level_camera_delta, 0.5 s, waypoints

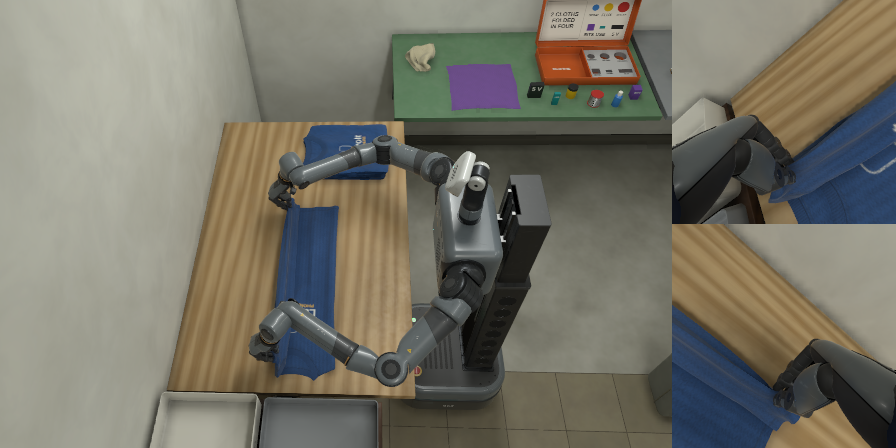R -267 1683 1291, 30 95 -1, -95 30 3, 0, tips 16 37 124, 24 51 125, 6 51 125, -13 48 121. L -284 1684 710, 31 95 -1, 95 -31 -4, 0, tips 16 -35 124, 24 -51 125, 6 -51 125, -13 -48 121. Base. Camera 1758, -4 81 58, 100 5 0

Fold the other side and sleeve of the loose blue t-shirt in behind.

R469526501500500500500t505531486i498481491m500491495r500500500 L470525501500500500500t504467485i498519491m500510494r500500500 B500500500
